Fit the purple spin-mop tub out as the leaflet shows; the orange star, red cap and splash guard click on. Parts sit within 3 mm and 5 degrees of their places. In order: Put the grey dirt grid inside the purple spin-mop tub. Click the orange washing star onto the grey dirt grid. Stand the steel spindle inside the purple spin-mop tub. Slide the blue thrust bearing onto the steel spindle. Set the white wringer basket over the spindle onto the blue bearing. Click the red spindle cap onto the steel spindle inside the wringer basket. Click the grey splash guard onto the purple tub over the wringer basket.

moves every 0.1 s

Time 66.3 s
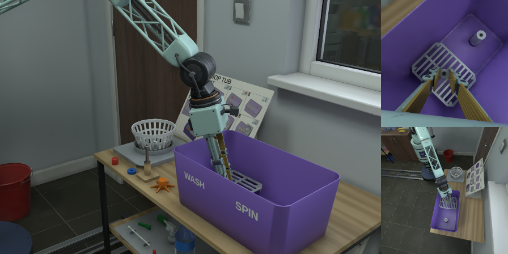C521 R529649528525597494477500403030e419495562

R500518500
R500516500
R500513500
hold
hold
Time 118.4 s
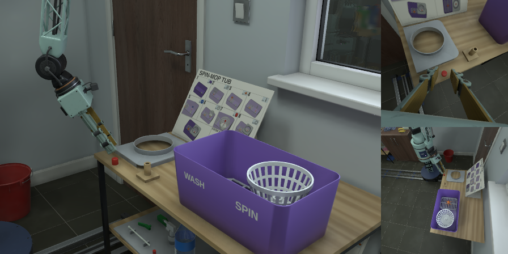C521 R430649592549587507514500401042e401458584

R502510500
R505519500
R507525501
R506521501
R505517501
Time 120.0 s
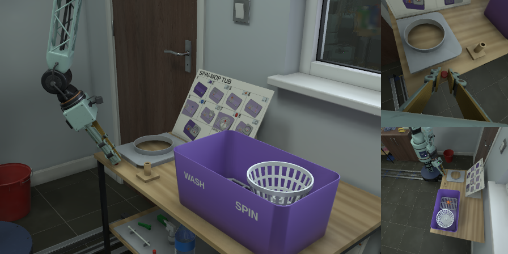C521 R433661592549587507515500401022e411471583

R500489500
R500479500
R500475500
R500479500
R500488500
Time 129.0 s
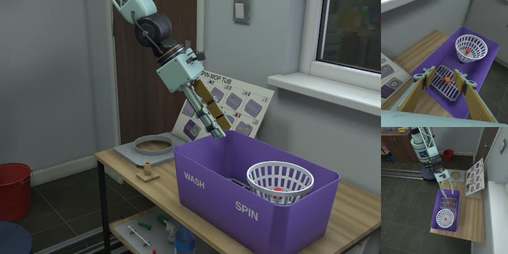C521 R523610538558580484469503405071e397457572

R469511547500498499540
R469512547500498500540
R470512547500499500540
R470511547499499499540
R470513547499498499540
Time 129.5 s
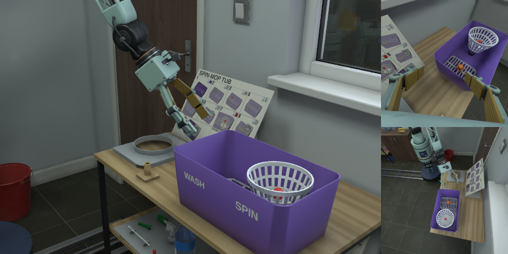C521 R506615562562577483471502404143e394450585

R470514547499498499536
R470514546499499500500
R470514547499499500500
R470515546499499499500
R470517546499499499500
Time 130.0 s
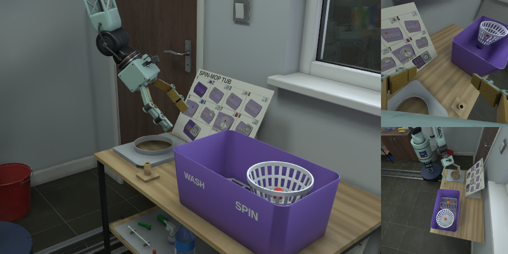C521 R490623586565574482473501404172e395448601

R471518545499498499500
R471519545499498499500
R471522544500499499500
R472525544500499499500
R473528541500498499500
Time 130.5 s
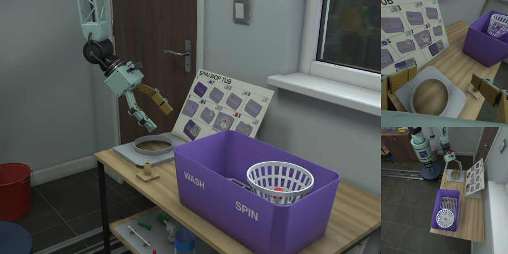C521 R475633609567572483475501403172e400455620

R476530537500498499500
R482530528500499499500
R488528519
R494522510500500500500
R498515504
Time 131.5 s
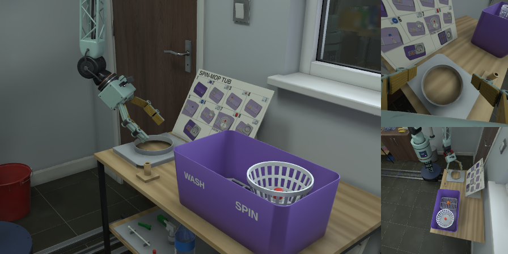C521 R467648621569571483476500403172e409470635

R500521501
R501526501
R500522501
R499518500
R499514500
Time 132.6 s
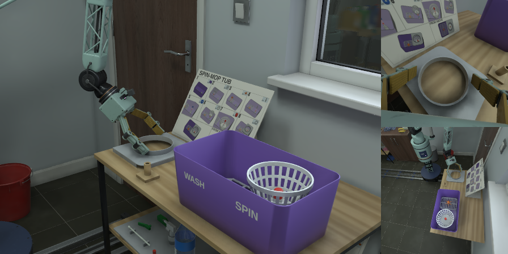C521 R467660621569571483476500403170e417483637

R500500500500500500460
R500500500500500500460
R500500500500500500490
R500499500500500500490
R500491500500500500490
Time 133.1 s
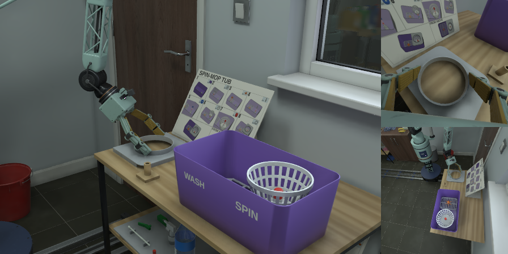C521 R467660621569571483476500403153e416483637

R500482500
R500473500
R500470500
R500473500
R500480500
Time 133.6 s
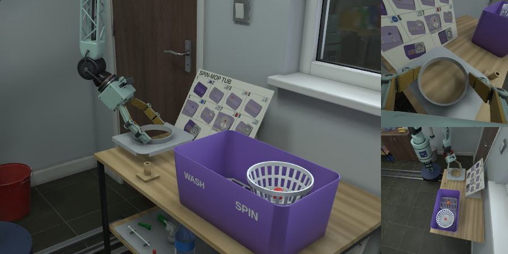C521 R467648621569571484477500403153e409470635

R501490500
hold
hold
hold
R501486499
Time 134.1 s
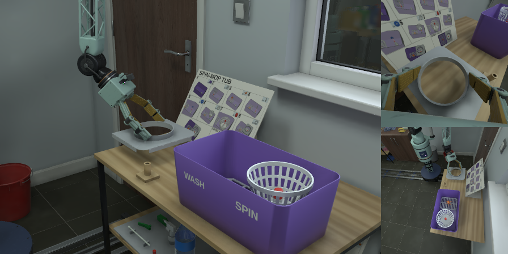C521 R467645621569571483476500403153e407468635

R503471497
R506457491
R513453483
R519455474499501501500
R523459467
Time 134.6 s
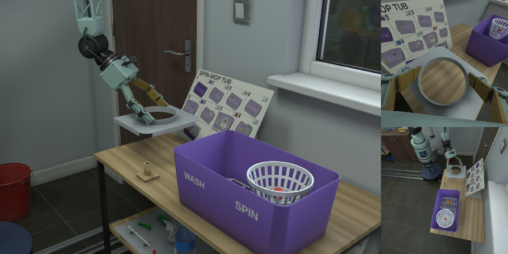C521 R472626614568571483476499403153e394449626

R527467462499502500500
R529472459498502500500
R530478458498502500500
R531481457498502501500
R531485456498502501500
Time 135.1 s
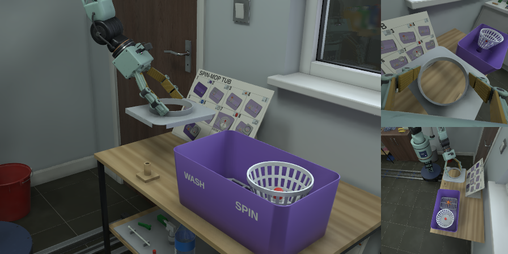C521 R488612593566572479474497404153e388441610

R532487455
R532490454499502500500
R532492454
R532493455499501500500
R533495454499500500500
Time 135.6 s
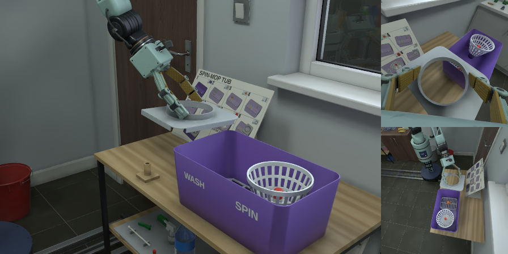C521 R505607570563574477472495404153e390444595

R533497454
R533498453500500500500
R533497453
R533499454500500499500
R533498454500500498500
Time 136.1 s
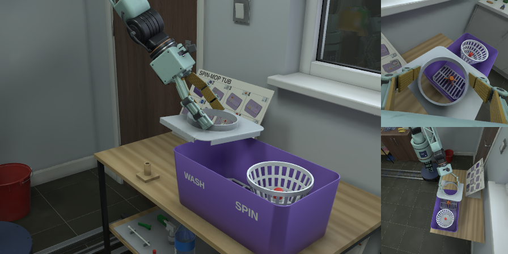C521 R522606545562576479473495404153e395452580

R533499454500499498500
R535499454500499498500
R536498455500499497500
R536498455500499497500
R539497455500499496500
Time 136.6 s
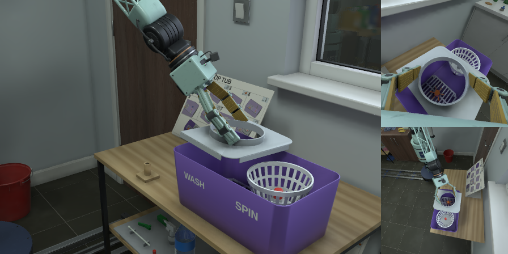C521 R539606521563575481475497403153e401464565

R537500456500499496500
R539499456500499495500
R541499457499498493500
R536504458500498495500
R531505467500499495500
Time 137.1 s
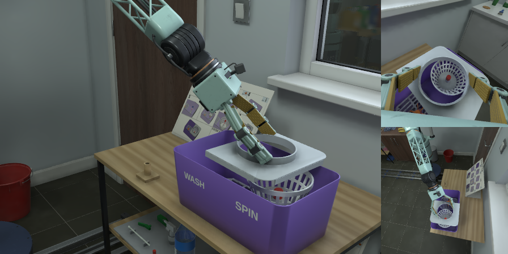C521 R556608497566573484478500403153e408483550

R522508476
R514509487499500495500
R508510494
R503507498
hold
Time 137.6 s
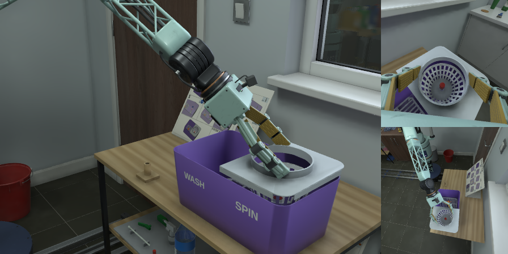C521 R562612490570570485478500402153e411493545

hold
R499500501500500501500
hold
hold
R500504500
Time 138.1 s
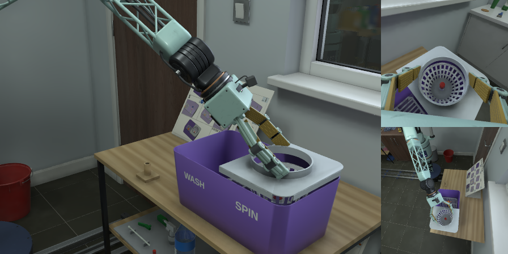C521 R562612490569570485478500402153e411493545

R500509499500500501500
R500512499
R500512500
R500511500
R500511500
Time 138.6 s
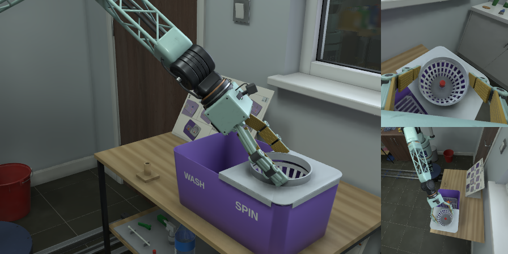C521 R562618490569571485478500402153e413496545

R500512500
R500516500
R500517500
R500515500
R500508500
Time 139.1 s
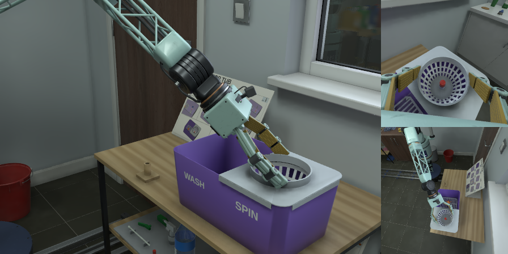C521 R562619490569570484477500403153e413497545

R500503500
R500498500
R500494500
R500493500
hold
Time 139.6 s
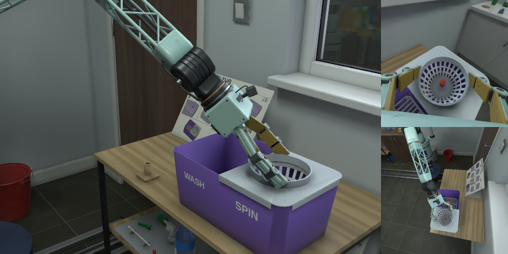C521 R562619490568571484477500403153e413496545

hold
R500496500
R500500500500499500523
R500501500
hold
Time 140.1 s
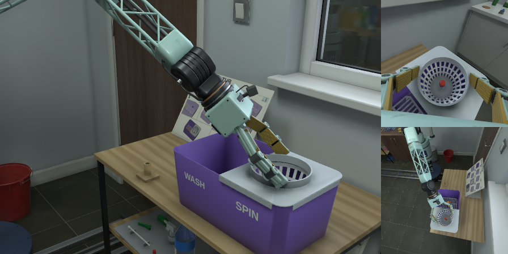C521 R562618490569571484478500402166e413497545

R499503500
R499501500
R500490500
R499478501
R493465503
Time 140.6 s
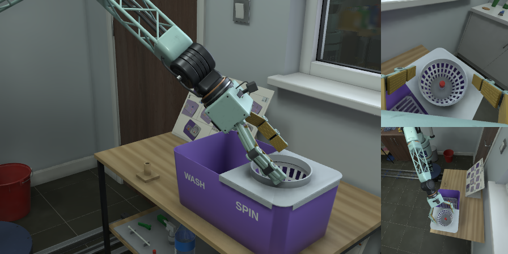C521 R562615490569571484478500402176e412494545

R486459506
R479460508
R476467510
R479477509
R484484507
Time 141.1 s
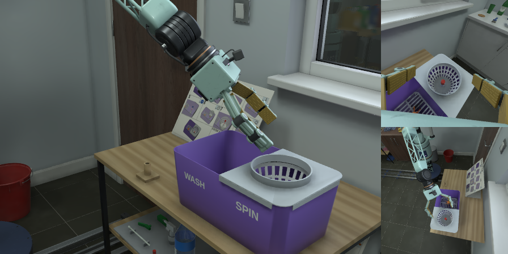C521 R553596494569570484478499402176e403475549

R491494504
R496499501
hold
hold
hold
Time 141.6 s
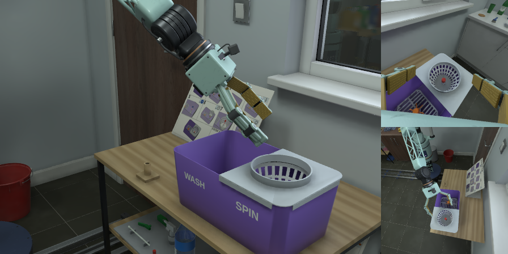C521 R550594495569571485478500402176e401472550

hold
hold
hold
hold
hold
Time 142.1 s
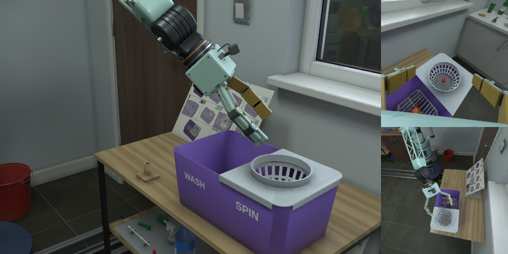C521 R550594495569571485478500402176e401472550

hold
hold
hold
hold
hold
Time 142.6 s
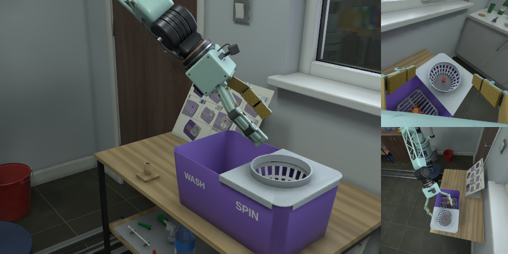C521 R550594495569571485478500402176e401472550

done
